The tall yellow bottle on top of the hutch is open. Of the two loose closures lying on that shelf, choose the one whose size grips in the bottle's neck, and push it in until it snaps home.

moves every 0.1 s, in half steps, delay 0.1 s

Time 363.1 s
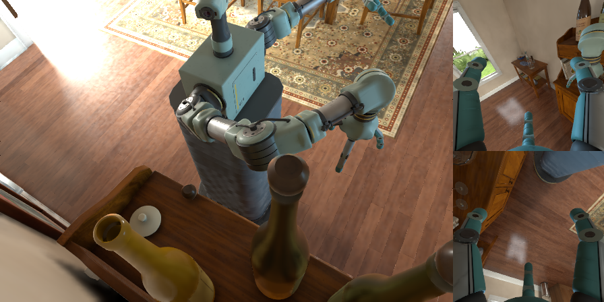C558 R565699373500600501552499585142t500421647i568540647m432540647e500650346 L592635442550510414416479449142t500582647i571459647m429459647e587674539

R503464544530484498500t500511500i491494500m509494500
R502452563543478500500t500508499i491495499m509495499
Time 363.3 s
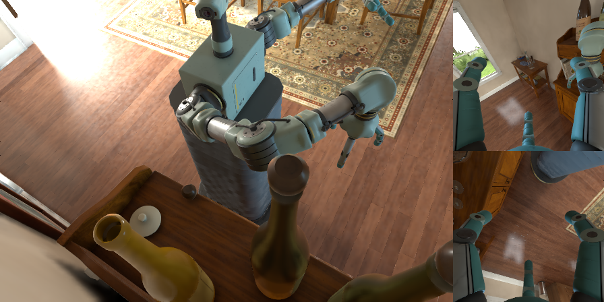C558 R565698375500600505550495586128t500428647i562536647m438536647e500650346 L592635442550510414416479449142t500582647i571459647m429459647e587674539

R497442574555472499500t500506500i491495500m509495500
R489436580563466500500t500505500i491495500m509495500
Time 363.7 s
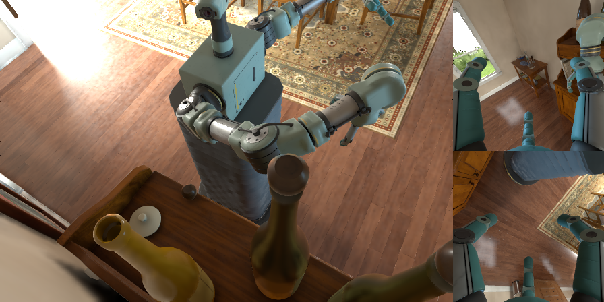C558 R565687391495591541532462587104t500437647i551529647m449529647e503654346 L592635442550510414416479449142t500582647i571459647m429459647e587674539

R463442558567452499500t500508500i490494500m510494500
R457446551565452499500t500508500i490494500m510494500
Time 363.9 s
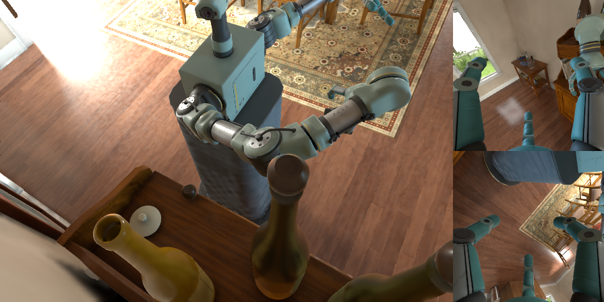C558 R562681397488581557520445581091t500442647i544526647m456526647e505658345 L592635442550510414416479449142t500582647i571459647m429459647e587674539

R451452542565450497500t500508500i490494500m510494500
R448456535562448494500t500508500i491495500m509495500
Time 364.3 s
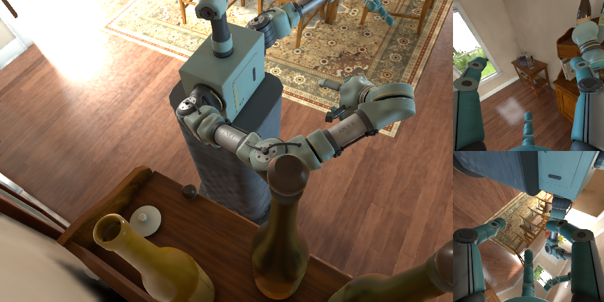C558 R553673404469556577495418558069t500452647i534520647m466520647e508666343 L592635442550510414416479449142t500582647i571459647m429459647e587674539

R438468517560446484500t500504500m502499500
R437470511560448482500t500510498i485492496m515492496
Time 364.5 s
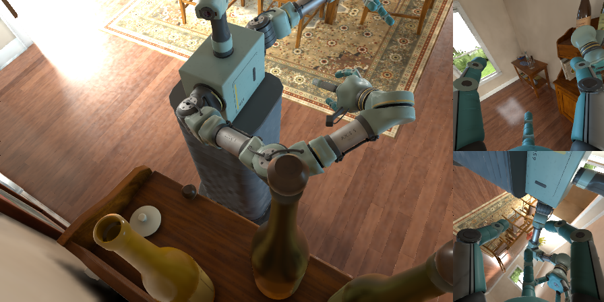C558 R548669406459544580483410540064t500457647i534519647m467519647e509671343 L592634442550510414416479449142t500582647i571459647m429459647e587674539

R436474507559448478500t500504500i499500500m501500500
R435474501558450476500t500510498i490494497m509494497
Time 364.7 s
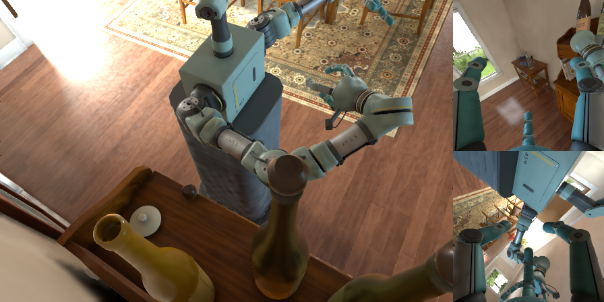C558 R544667407451535580475407526053t500460646i528516646m473516646e510674342 L592634442550510414416479449142t500582647i571459647m429459647e587674539

R436478497560452472500t500501501i506503501m493503501
R435480493559454470500
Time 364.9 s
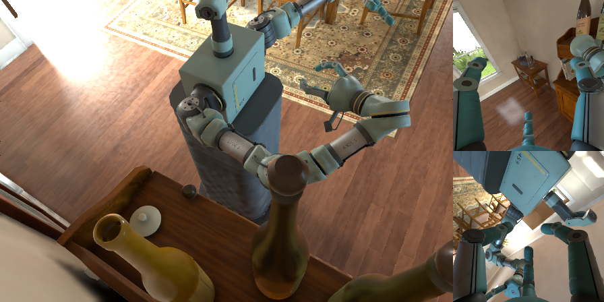C558 R537665407440523576463407499047t500465646i526515645m474515645e512681342 L592634442550510414416479449142t500582647i571459647m429459647e587674539

R434482489561456469500
R436482486561460467500m497502501
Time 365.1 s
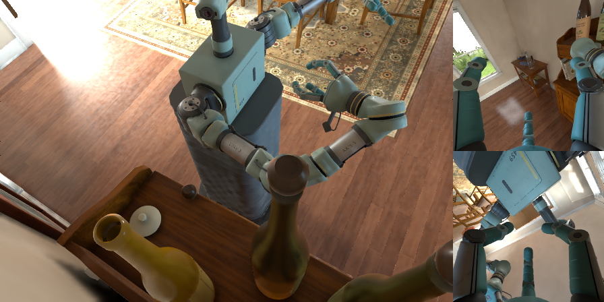C558 R532663406431516571456413477057t500463647i531518646m469518646e513686342 L592634442550510414416479449142t500582647i571459647m429459647e587674539

R435484482563462467500
R436486478565464467500
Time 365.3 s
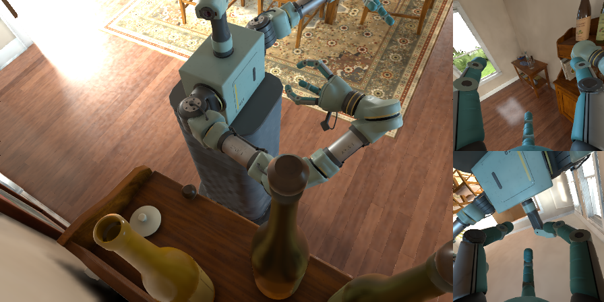C558 R527661404425510565452424457058t500463647i532518646m468518647e514691343 L592634442550510414416479449142t500582647i571459647m429459647e587674539

R438488474567466468500
R439488471567468468500
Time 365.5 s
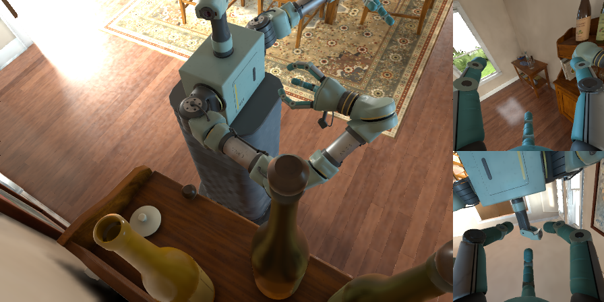C558 R522661402420507560451435442059t500463647i532518646m467519647e515693343 L592634442550510414416479449142t500582647i571459647m429459647e587674539

R438490468567470468500
R438492466569470468500
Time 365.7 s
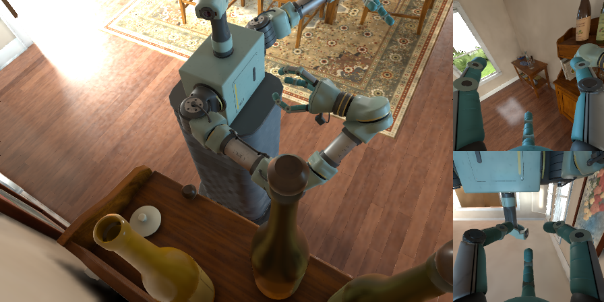C558 R516659399414503552452458423059t500463647i532518646m467519647e516701345 L592634442550510414416479449142t500582647i571459647m429459647e587674539

R440494463569472470500
R441494461570472472500
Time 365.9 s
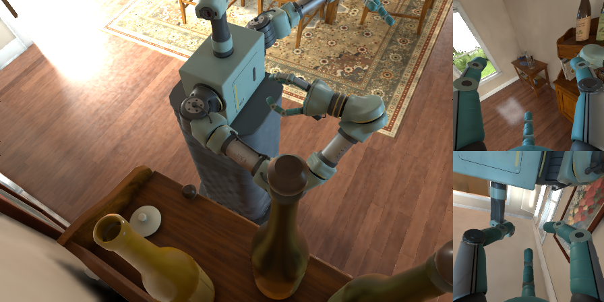C558 R511659396410501544456480412059t500463647i532518646m467519647e518706347 L592634442550510414416479449142t500582647i571459647m429459647e587674539

R441496459572474473500
R442496455573474475500
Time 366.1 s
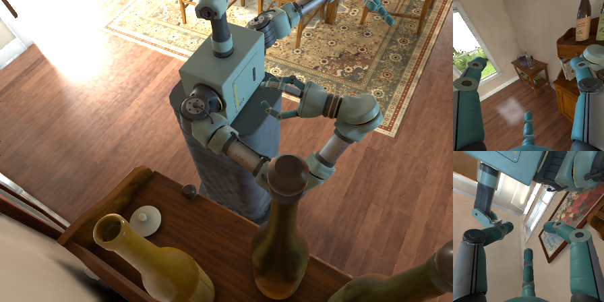C558 R507659393408500539461497408059t500463647i532518646m467519647e518708348 L592634442550510414416479449142t500582647i571459647m429459647e587674539

R443498452573474477500e514544530
R443500448573472477500e512540528
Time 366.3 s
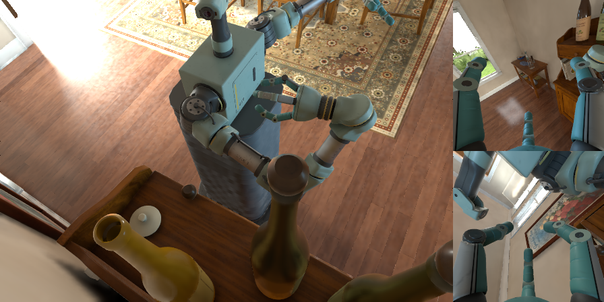C558 R501658388405500530471526408059t500463647i532518646m467519647e520714351 L592635442550510414416479449142t500582647i571459647m429459647e587674539

R442502446573470479500
R443502442572470483500
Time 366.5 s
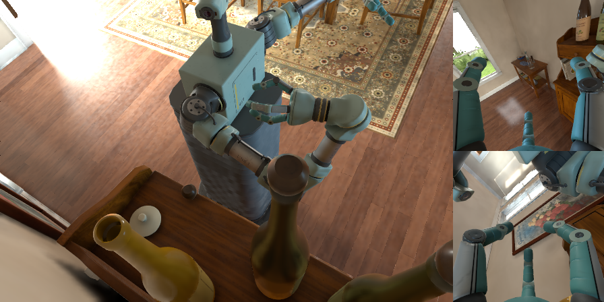C558 R498659384403500524479542412059t500463647i532518646m467519647e520716352 L592634442550510414416479449142t500582647i571459647m429459647e587674539

R443504438573468485500
R444506436571466488500
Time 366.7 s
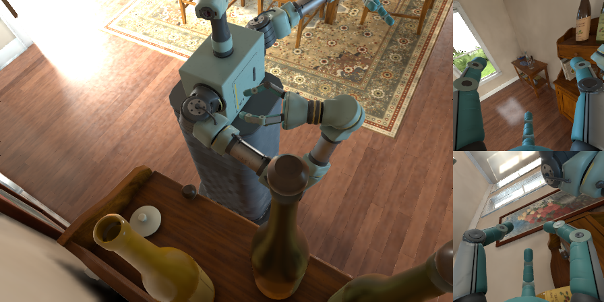C558 R492659377401502513491566425059t500463647i532518646m467519647e522720355 L592634442550510414416479449142t500582647i571459647m429459647e587674539

R441508432569462488500
R441508428567458491500
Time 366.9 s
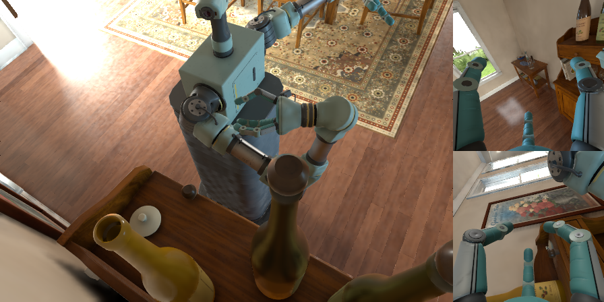C558 R487660371400504502502580441059t500463647i532518646m467519647e523722358 L592635442550510414416479449142t500582647i571459647m429459647e587674539

R440510422566454495500
R439514418563448498500e505514515
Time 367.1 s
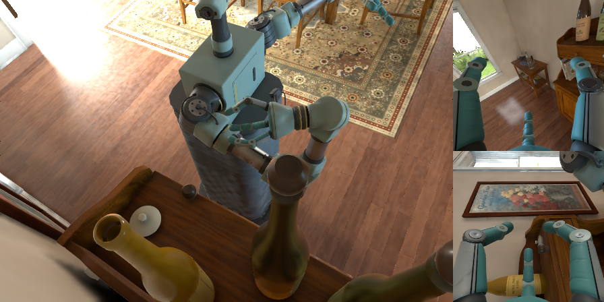C558 R484661366400506493509588454059t500463647i532518646m467519647e523723359 L592635442550510414416479449142t500582647i571459647m429459647e587674539

R440516416555446501500e499512506
R443516420547446503500
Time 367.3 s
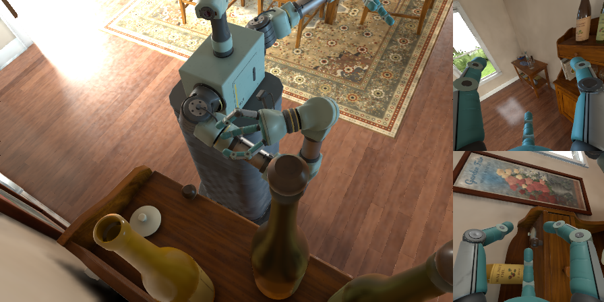C558 R479662359403510480515595474059t500463647i532518646m467519647e524724361 L592635442550510414416479449142t500582647i571459647m429459647e587674539

R449516427538452507500
R454514436530456508500
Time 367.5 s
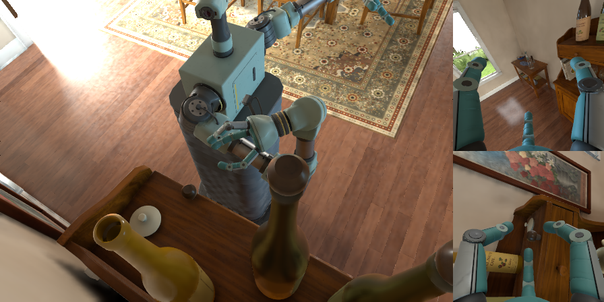C558 R473664350408514463517598493059t500463647i532518646m467519647e523725361 L592634442550510414416479449142t500582647i571459647m429459647e587674539

R461512449520464510500
R469510459514472507500
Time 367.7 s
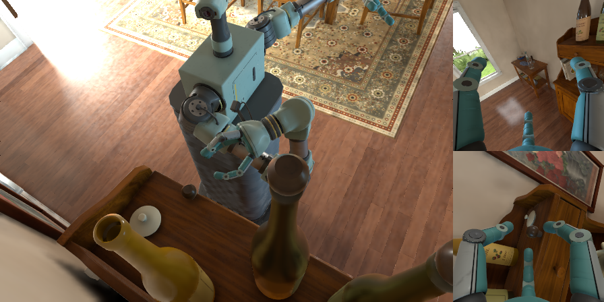C558 R470665346412514455515599501059t500463647i532518646m467519647e523725361 L592634442550510414416479449142t500582647i571459647m429459647e587674539

R478506474509482504500
R487502486505490503500
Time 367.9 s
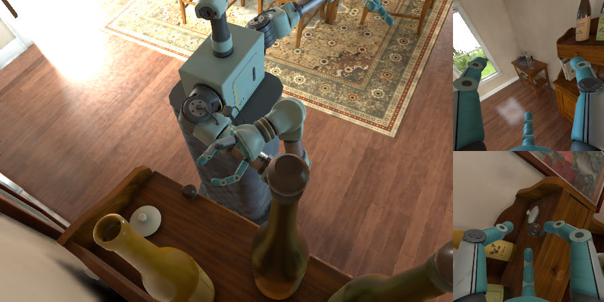C558 R468666342416514448512599507059t500463647i532518646m467519647e522726360 L592634442550510414416479449142t500582647i571459647m429459647e587674539

hold
hold
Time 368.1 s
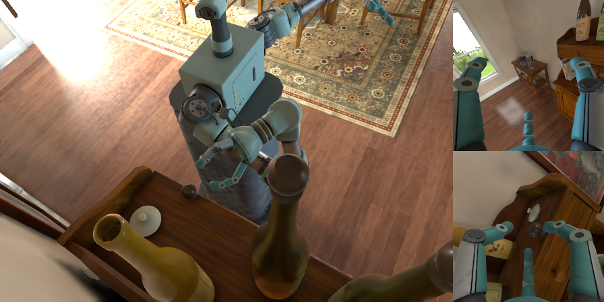C558 R468666341416514447511599508059t500463647i532518646m467519647e522726360 L592634442550510414416479449142t500582647i571459647m429459647e587674539

hold
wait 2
R494498499
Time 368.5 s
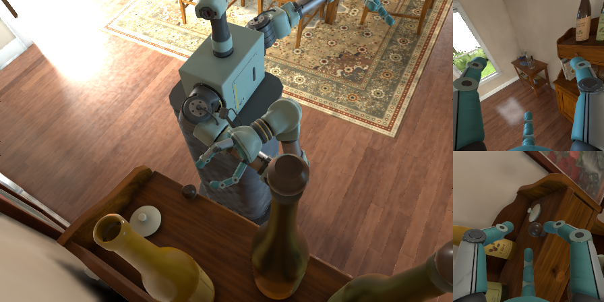C558 R468666341417514447511599508059t500463647i532518646m467519647e522726359 L592635442550510414416479449142t500582647i571459647m429459647e587674539

R491498498
hold
hold
